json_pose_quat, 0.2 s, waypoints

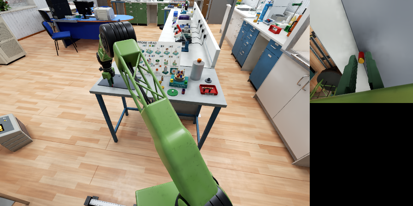R 994 327 22, 0 0 -100, 89 -45 0, 20. Base. Camera 20 176 679, 71 -16 -69, -22 -97 0
{"arm": {"position": [0.994, 0.327, 0.022], "rotation": [0.001, -0.853, -0.522, 0.002], "gripper": 0.020}, "base": [0.000, 0.000, 0.000]}

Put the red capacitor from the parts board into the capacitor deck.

{"arm": {"position": [0.995, 0.327, 0.022], "rotation": [0.001, -0.855, -0.519, 0.002], "gripper": 0.009}, "base": [0.000, 0.000, -0.001]}
